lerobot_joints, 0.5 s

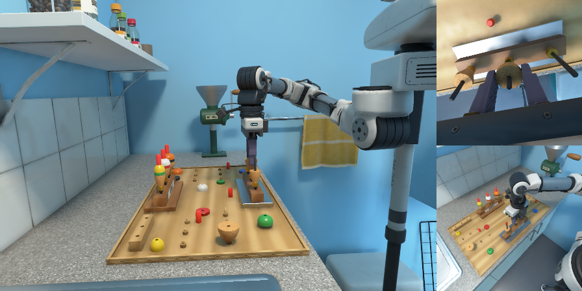R joints 68 102 -70 133 -68 96 -125, 567 5 110, 1 0 -100, 23 -97 1, 34. Torso joints 625. Base. Camera 494 776 299, 21 -96 -19, -98 -21 -3
{"j1.pos": 68.0, "j2.pos": 101.9, "j3.pos": -69.9, "j4.pos": 132.7, "j5.pos": -68.0, "j6.pos": 96.3, "j7.pos": -125.3, "grip.pos": 31, "t1.pos": 625.2, "forward.pos": 0.0, "left.pos": 0.0, "turn_left.pos": 0.0}

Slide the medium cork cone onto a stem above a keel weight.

{"j1.pos": 68.1, "j2.pos": 100.9, "j3.pos": -71.9, "j4.pos": 133.8, "j5.pos": -70.0, "j6.pos": 95.2, "j7.pos": -124.9, "grip.pos": 44, "t1.pos": 625.2, "forward.pos": -0.1, "left.pos": 0.0, "turn_left.pos": 0.0}
